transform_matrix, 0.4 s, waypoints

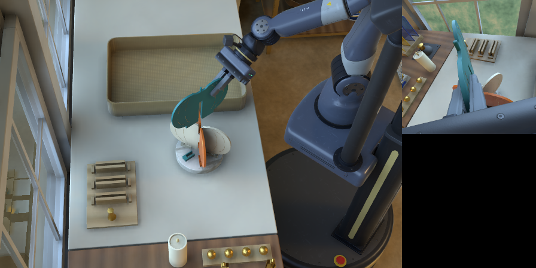R 325 343 297, 20 79 -57, 97 -25 0, 6. Base. Camera -282 1224 1673, 33 -45 -83, -79 -61 2
matrix: 0.146 0.968 0.202 0.325 0.555 -0.249 0.794 0.343 0.819 -0.004 -0.574 0.297; gripper: 0.006
base: 0.000 0.000 0.000

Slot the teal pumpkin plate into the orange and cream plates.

matrix: 0.141 0.971 0.195 0.323 0.569 -0.241 0.786 0.338 0.810 0.000 -0.586 0.181; gripper: 0.000
